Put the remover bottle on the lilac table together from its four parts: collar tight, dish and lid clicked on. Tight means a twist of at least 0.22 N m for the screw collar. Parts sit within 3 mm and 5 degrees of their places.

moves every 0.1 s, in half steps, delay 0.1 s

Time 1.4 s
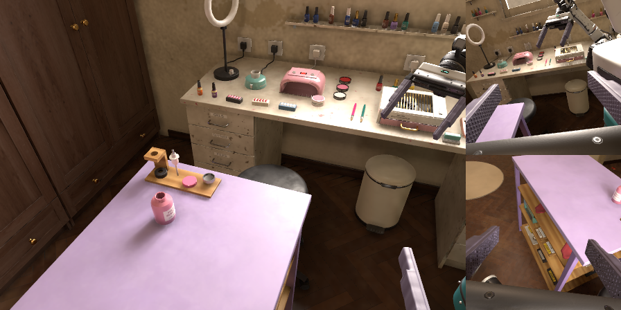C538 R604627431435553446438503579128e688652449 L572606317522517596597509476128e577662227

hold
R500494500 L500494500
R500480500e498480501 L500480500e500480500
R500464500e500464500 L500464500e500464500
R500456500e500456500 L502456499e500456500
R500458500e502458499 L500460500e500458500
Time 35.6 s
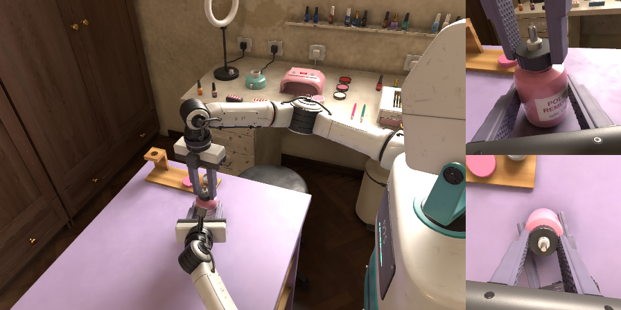C538 R472676424500600500585500448041e541627446 L472691429502534594600500498063e509675302

hold
hold
R500500500500500500513
hold
hold
hold
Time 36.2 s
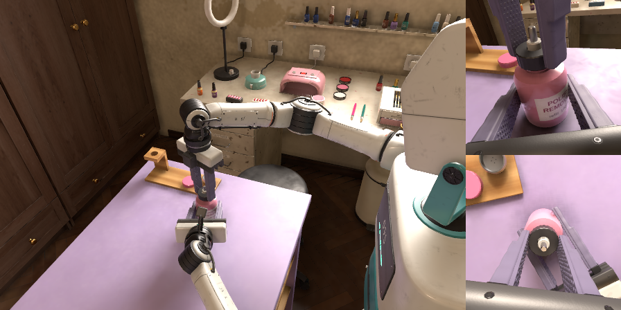C538 R472676424500600500574500432041e541627446 L472691429502534594600500498063e509675302

hold
hold
R500500500500492500500
R500500500500450500500
R500502500500408500500
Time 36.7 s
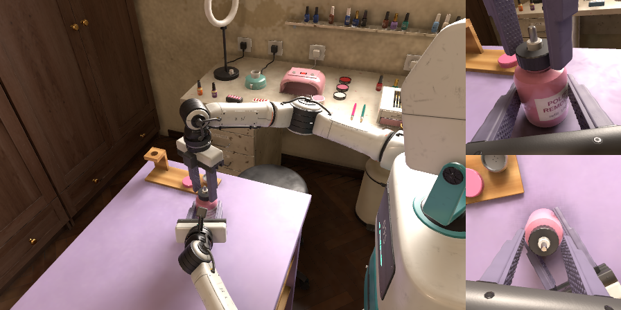C538 R472676424500600500578500438054e541627446 L472691429502534594600500498063e509675302

R500502500500388500500
R500500500500382500500
R500498500500382500500
R500500500500382500500
R500500500500382500500
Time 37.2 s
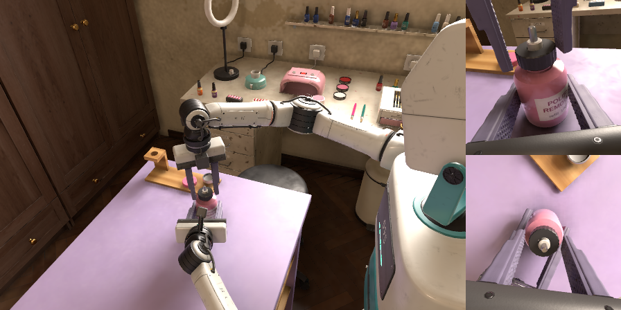C538 R472676424500600500592500539054e541626446 L472691429502534594600500498063e509675302

R500500500500382500500
R500500500500382500500
R499500502500382500500
R499500502498382499500
R500500500498382499500
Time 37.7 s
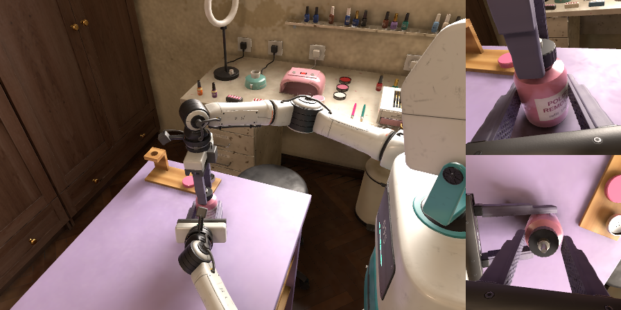C538 R472676424500600501505499600054e541625446 L472691429502534594600500498063e509675302

R500500500499382502500
R500500500499382502500
R500500500500382500500
R500500500500382500500
R500500500500382500500
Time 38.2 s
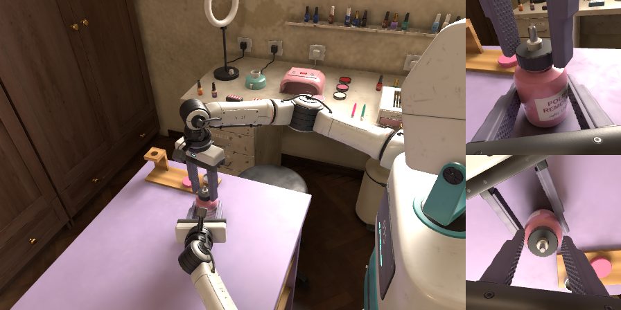C538 R471676424500600500412500548054e542624446 L472691429502534594600500498063e509675302

R500500500500382500500
R500500500500382500500
R500500500500382500500
R500500500500382500500
R500500500500382500500
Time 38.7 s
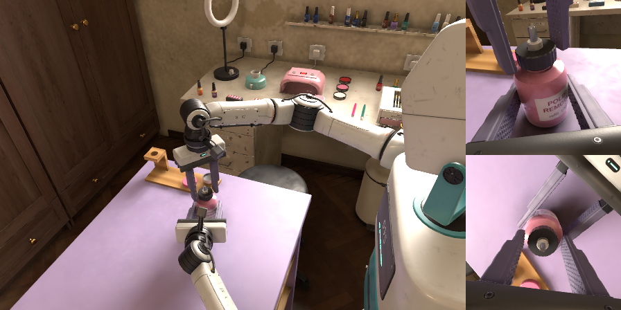C538 R472676424500600500419500442054e542624446 L472691429502534594600500498063e509675302

R500500500500382500500
R500500500500392500484
R500500500500434500500
R500502500501476498500
hold
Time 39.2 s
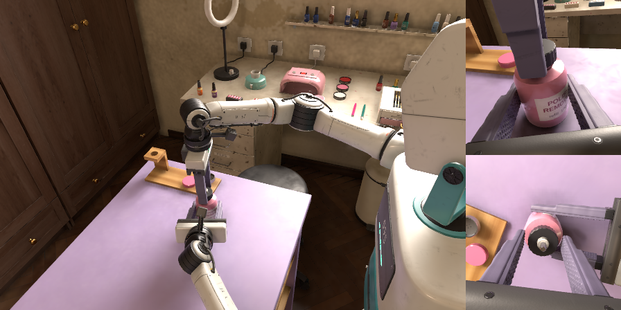C538 R472676424500600500491500400054e542624446 L472691429502534594600500498063e509675302

hold
R500500500
R500500500499508502500
R500500500500550500495
R498500499500592500500
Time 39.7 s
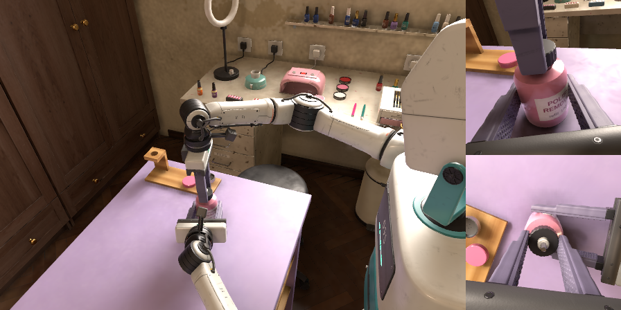C538 R472676424500600500484500401042e542624446 L472691429502534594600500498063e509675302

R498500499500612500500
R500500500500618500500
R500500500500618500500
R498500499500618500500
R498500499500618500500
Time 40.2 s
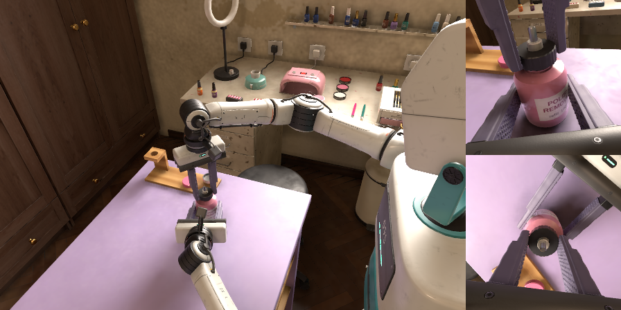C538 R472676424500600500406500466042e542624446 L472691429502534594600500498063e509675302

R498500499500618500500
R498500499500618500500
R498500499500618500500
R498500499500618500500
R498500499500620500500
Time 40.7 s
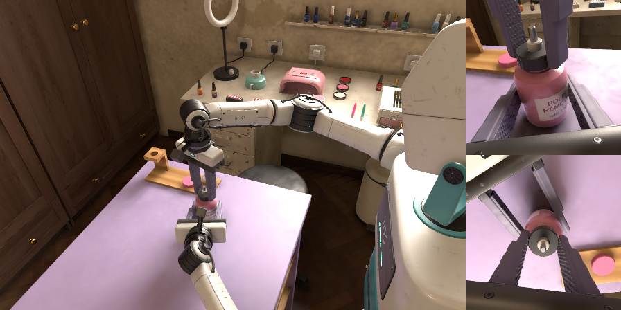C538 R472676424500600500429500570042e542625446 L472691429502534594600499498063e509675302

R498500499500620500500
R498500499500618500500
R498500499500618500500
R498500499499618502500
R497500501499618502500
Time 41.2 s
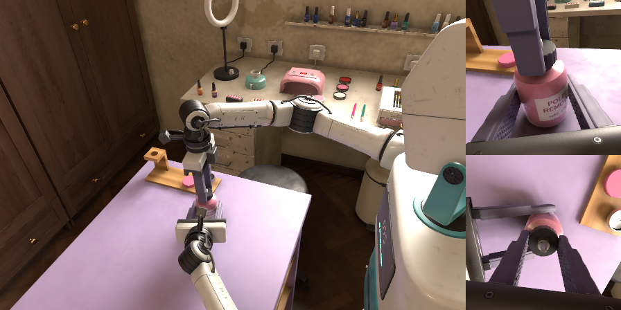C538 R472676424501600500533499595042e541625446 L472691429502534594600500498063e509675302

R497500501500618500500
R497500501500618500500
R497500501502620501500
R497500501502620501500
R499500502500618500500
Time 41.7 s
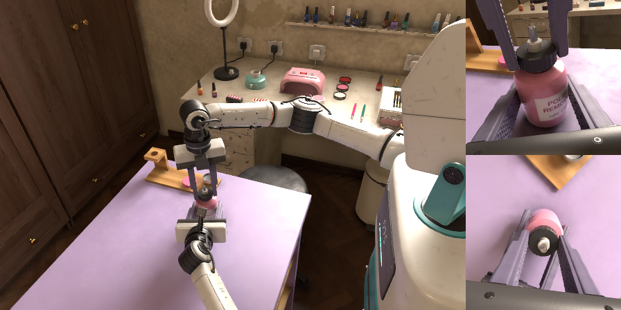C538 R472676424500600500599500512042e541626446 L472691429502534594600500498063e509675302

R499500502500616500500
R499500502500608500500
R500500500500568500500
R500500500500524500500
hold
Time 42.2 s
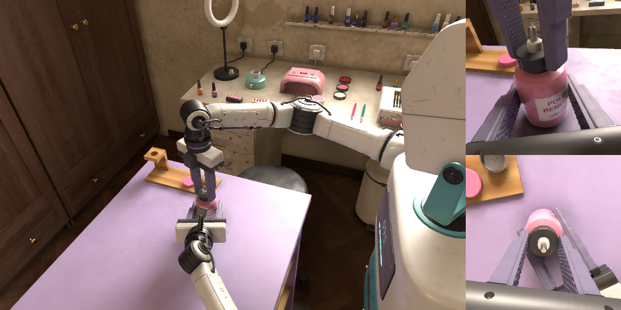C538 R472677424500600500574500433042e541627446 L472691429502534594600500498063e509675302

hold
R500500500500500500512
hold
hold
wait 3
R499500502500476500500
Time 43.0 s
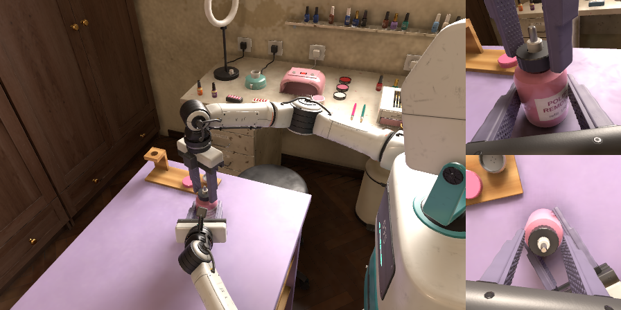C538 R472676424500600500574500433054e541627446 L472691429502534594600500498063e509675302

R499500502500436500500
R500500500500404500500
R500500500500390500500
R500500500500384500500
R500500500500382500500
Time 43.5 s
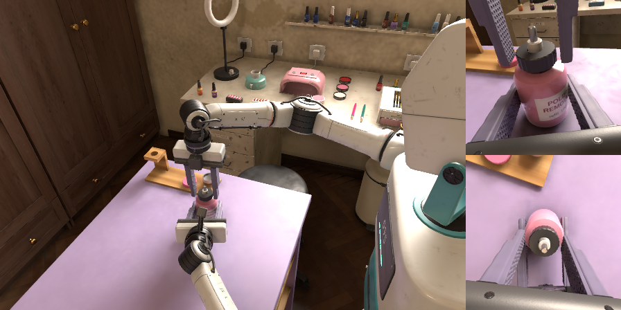C538 R472676424500600500600500490054e541626446 L472691429502534594600500498063e509675302

R500500500500382500500
R500500500500384500500
R498500499500384500500
R498500499500382500500
R500500500500382500500
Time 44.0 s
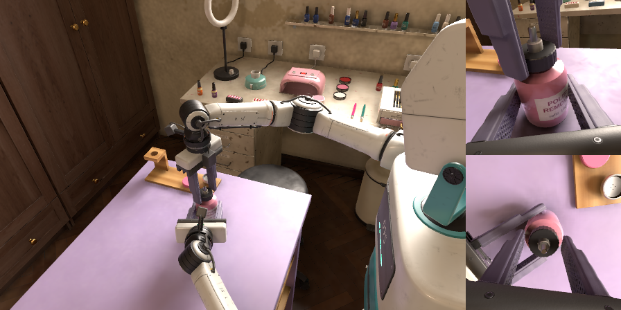C538 R472676424500600500553500585054e541625446 L472691429502534594600500498063e509675302

R502500501500382500500
R499502502498384499500
R499502502498384499500
R500500500500382500500
R500498500499382502500
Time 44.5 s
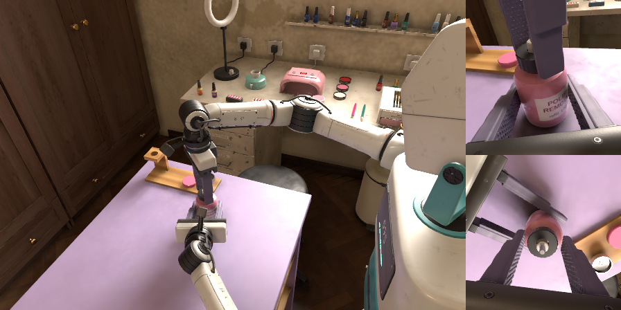C538 R471677424500600500447500585054e541625446 L472691429502534594600500498063e509675302

R500500500498386499500
R500500500500392500500
R501500498500420500483
R502500501500464500500
R500500500500492500500
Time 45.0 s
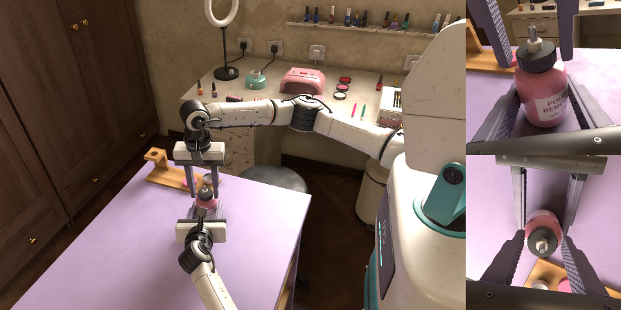C538 R472676424500600500400500503054e542624446 L472691429502534594600500498063e509675302

hold
R500500500500500500500
hold
R497500501500516500500
R497500501500546500494
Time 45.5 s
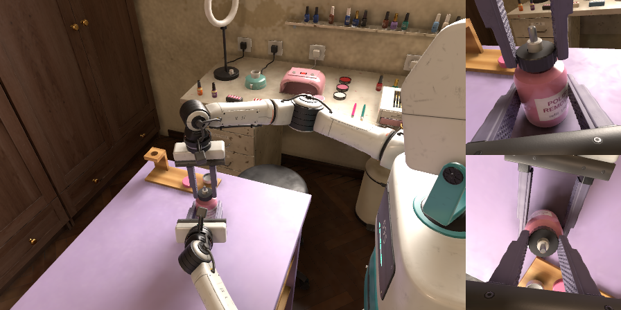C538 R472676424500600500400500499042e542624446 L472691429502534594600500498063e509675302

R500500500500576500500
R500500500500600500500
R500500500500612500500
R500500500500614500500
R500500500500614500500
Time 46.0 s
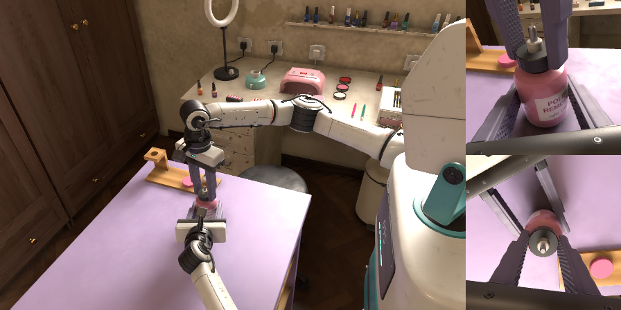C538 R472677424500600500426500567042e542625446 L472691429502534594600500498063e509675302

R500500500500616500500
R500500500500616500500
R500500500500616500500
R498500499501614498500
R498500499501614498500
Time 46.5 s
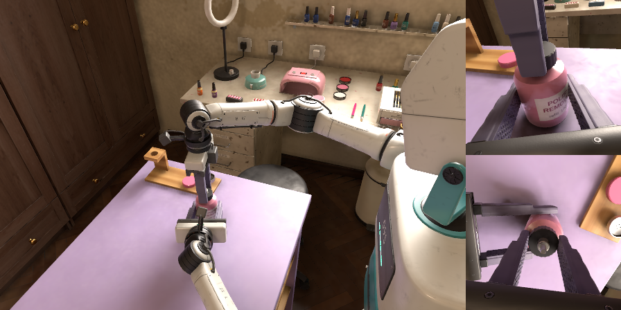C538 R472677424500600500525500597042e542625446 L472691429502534594600500498063e509675302

R500502500500606500500
R500502500500590500500
R500502500500574500500
R498500499500560500500
R498500499500554500500
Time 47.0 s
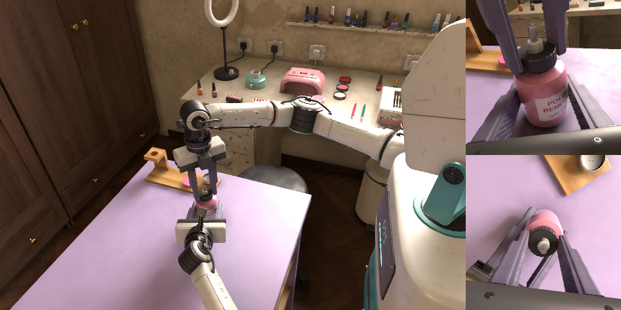C538 R472677424500600500592500539042e542626446 L472691429502534594600500498063e509675302

R498500499500552500500
R498502499500554500500
R498502499500556500500
R497500501500544500500
hold
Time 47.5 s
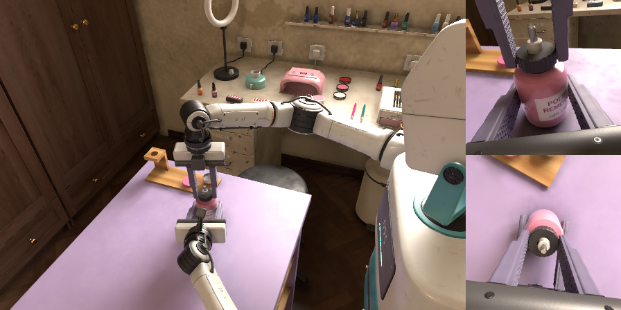C538 R472677424500600500600500491042e542626446 L472691429503534594600500497063e509675302

hold
R497500501500502500500
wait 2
R499500502500502500504
hold
R499500502500510500500
R499500502500526500500
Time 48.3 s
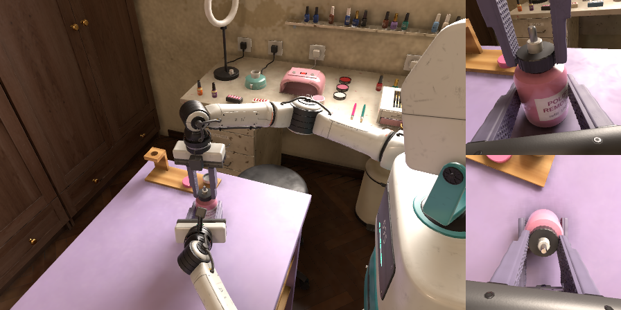C538 R472677424500600500598500482041e541626446 L472691429503534594600500497063e509675302

R497500501500538500500
R497500501500544500500
R497500501500536500500
R498500503501520503504
hold
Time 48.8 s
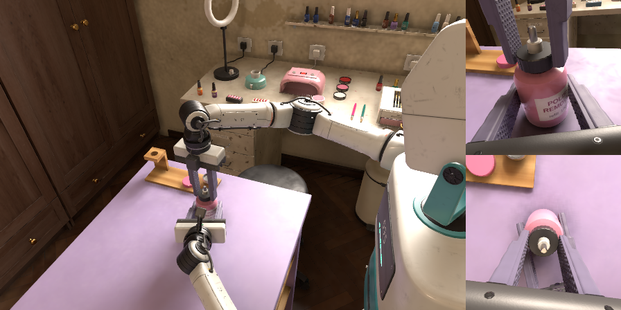C538 R472677424501600500590499457042e541627446 L472691429504534594600500496063e509675302

hold
R498500503500504500500
hold
hold
R499500502500502500521
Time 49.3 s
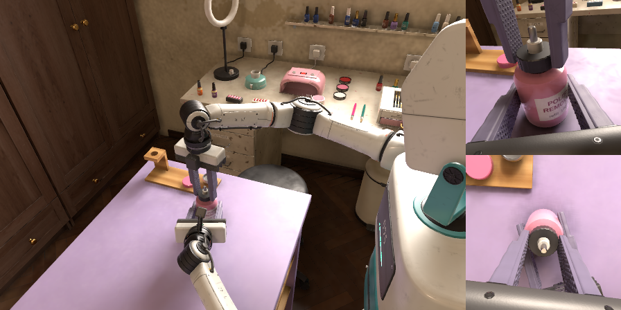C538 R472677424500600500589500454042e541627446 L472691429503534594600500497063e509675302

hold
hold
hold
R499500502502498501500
R500492510503488499500
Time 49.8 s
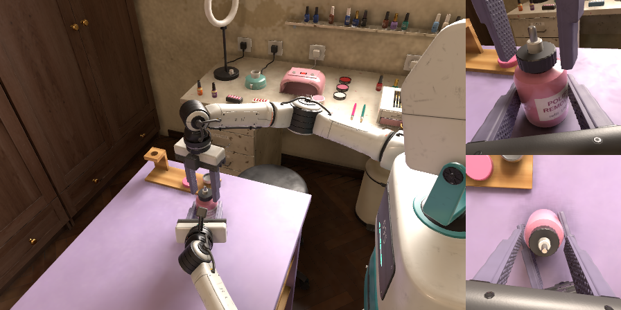C538 R472677424500600500589500454063e541627446 L472691429502534594600500498063e509675301

R503486524507472497500
R504496544512444496500
R505510561518420498500
R503518570520408499500
R502520572522404503500
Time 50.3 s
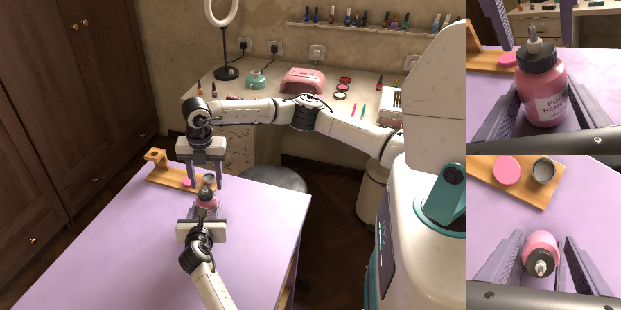C538 R472677435499599511600501501063e543625448 L472691429502534594600500498063e509675301

R501520570522404507500
R500518568519406511500
R498516564517408511500
R496516555513412513500
R498512542508432513500
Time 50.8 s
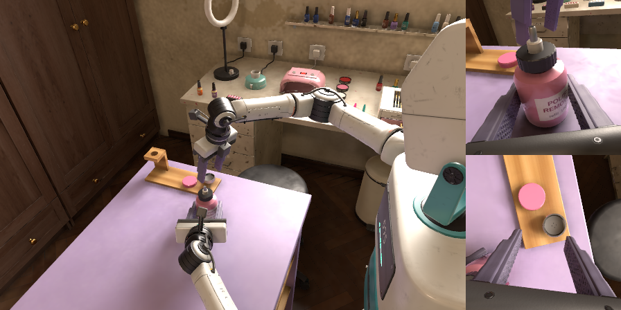C538 R472681453476595519562500579063e558628461 L472691429502534594600500498063e509675301

R500508529505454511500
R498504513504476505500
hold
R497498501500500500500
hold
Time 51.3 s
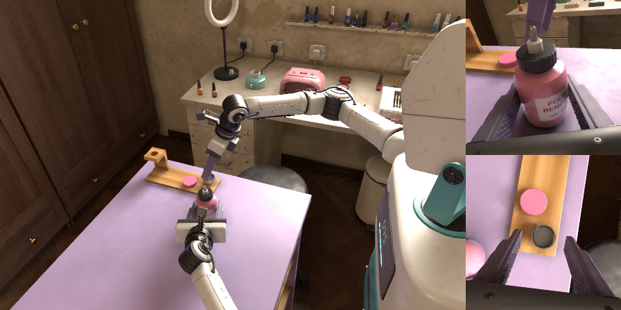C538 R472683459465593514536500593063e568630467 L472691429502534594600500498063e509675301

R500502500
R496518502
R493534507
R491540506
R493536503
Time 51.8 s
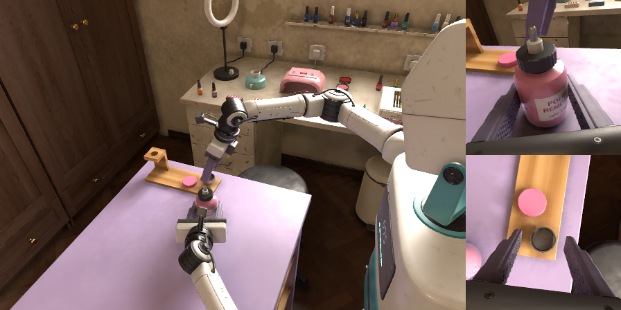C538 R471688459465593514536500593063e568631467 L472691429502534594600500498063e509675302

R494528501
R496522502
R497512501
hold
hold
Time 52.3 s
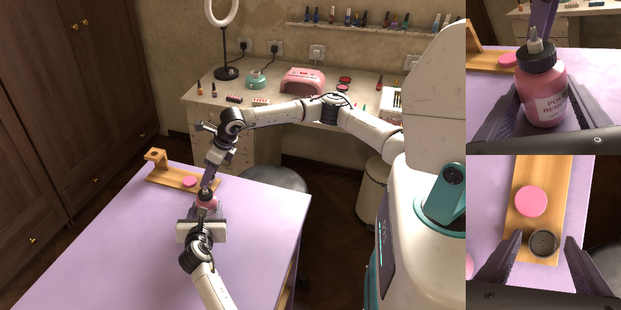C538 R470693460465593514536500593063e567634466 L472691429502534594600500498063e509675302

R500500500500500500465
hold
hold
hold
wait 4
R501480498
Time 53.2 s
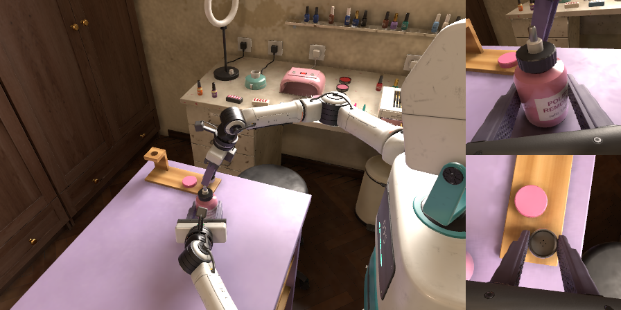C538 R470693460465593514536500593041e567634466 L472691429502534594600500498063e509675302

R503456492
R506436473500494500500
R514426454500490500500
R519424440500488500500
R522428435498488499500
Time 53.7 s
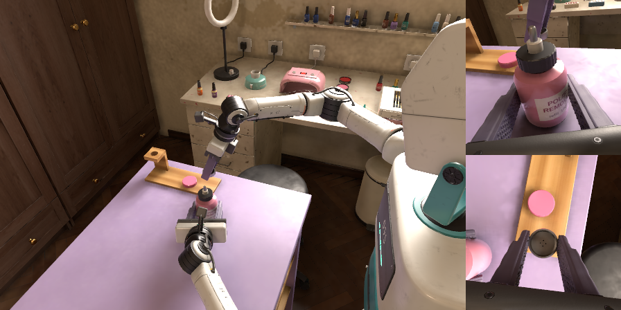C538 R471681454464592513532500595041e567630467 L472691429502534594600500498063e509675302

R519430436498488499500
R517434439499488497500
R514448451501490498500
R510466468500492500500e498476496
R506484485e503484499
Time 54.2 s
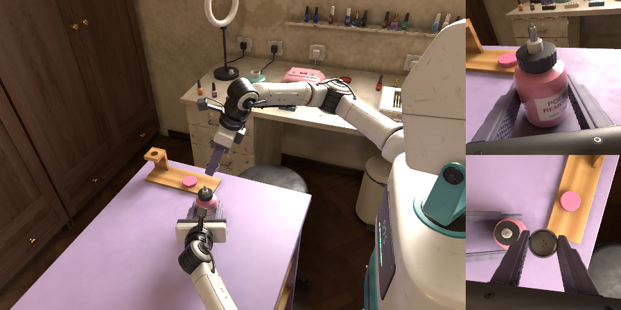C538 R477662438463593509522499598041e565623465 L472691429502534594600500498063e509675302

Re500498500
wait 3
R500500500
hold
hold
R491502484
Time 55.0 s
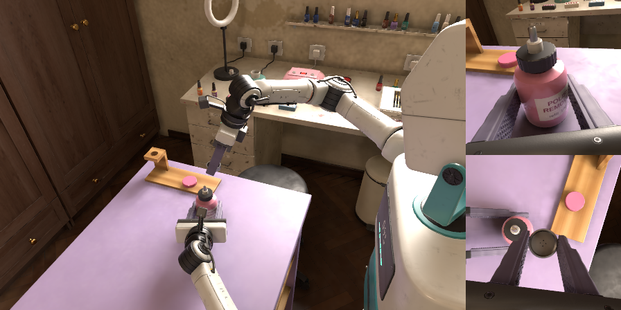C538 R477660436463593508520500598041e565621465 L472691429502534594600500498063e509676302

R481504468
R473506458
R474508456
R480510465
R486510478
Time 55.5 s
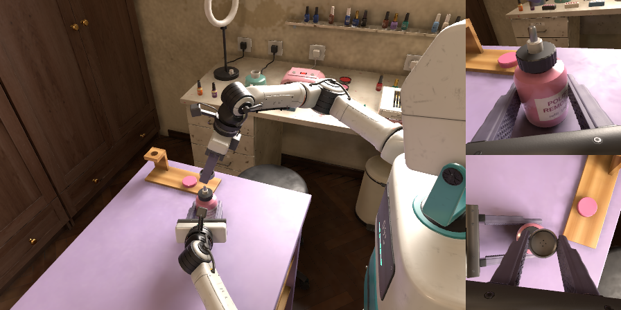C538 R472662427463593508520500598041e558621461 L472691429502534594600500498063e509676302

R492514490
R499516497
R500516500
R500512500
R500508500
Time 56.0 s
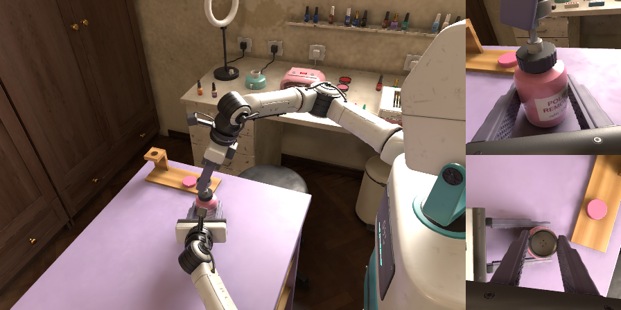C538 R471665424463593508520500598041e556622459 L472691429502534594600500498063e509676301

hold
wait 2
R500500500
R502504501
R502512501
R503518499
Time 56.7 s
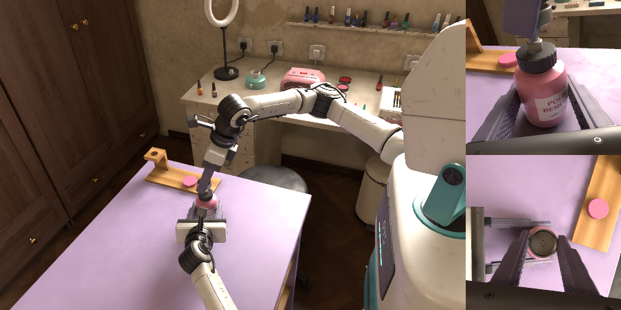C538 R471667424463593508520500598041e556623460 L472691429502534594600500498063e509676302

R504522498
R506528499
R506532499
R506534499
R507536500
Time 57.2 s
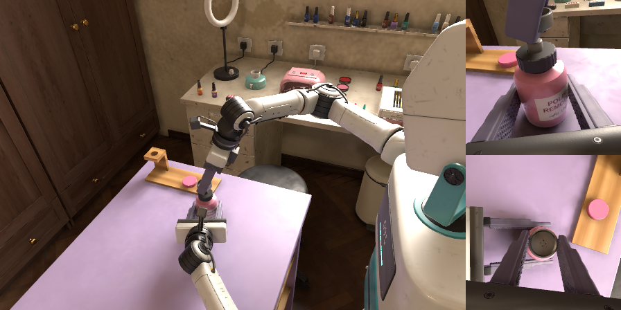C538 R471667424461592508520500598041e557624460 L472691429502534594600500498063e509676302

hold
hold
R504526501
R503516499
R502508501
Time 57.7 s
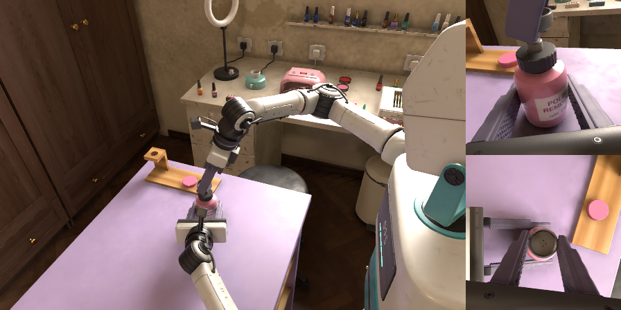C538 R471667424460591508520500598041e557624460 L472691429502534594600500498063e509676302

R500502500
R500498500
R500494500
hold
hold
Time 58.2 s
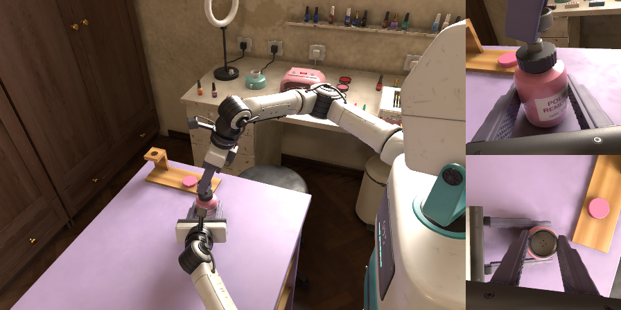C538 R471667424463593508520500598041e556624460 L472691429502534594600500498063e509676301

hold
R500500500
hold
hold
hold
R500500500
hold
hold
hold
R500500500500500500530
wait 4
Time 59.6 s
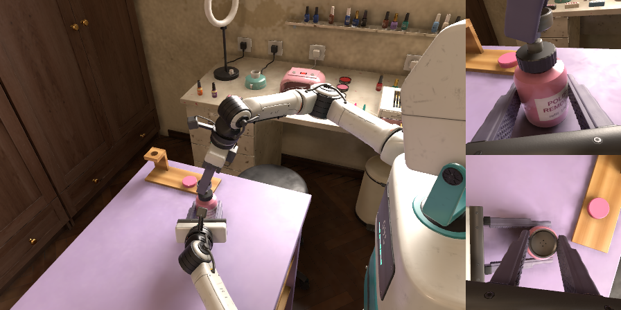C538 R471667424463593508520500598051e556624460 L472691429502534594600500498063e509676302

hold
R499496502
R498472506
R495454521500502500500
R486466556500508500500
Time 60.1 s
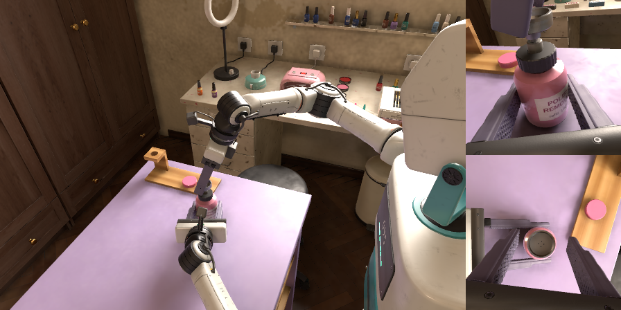C538 R470663425463593508520500598071e556623460 L472691429502534594600500498063e509676302

R478488589500514500500
R474502606501516503500
R474514603502516504500
R472536587502514504500
R472558566501510503500
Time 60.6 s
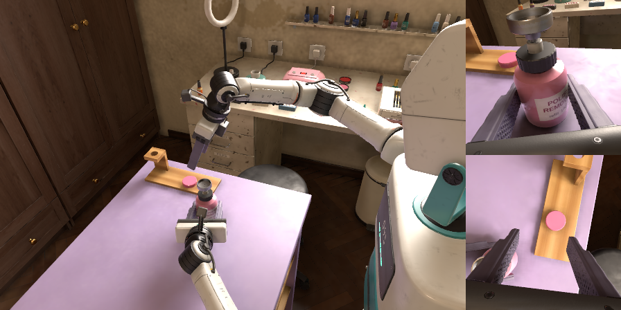C538 R464662450463592513533500594071e558622461 L472691429502534594600500498063e509676301

R469578539
R467586521
R472572510
R479548505
R491524503
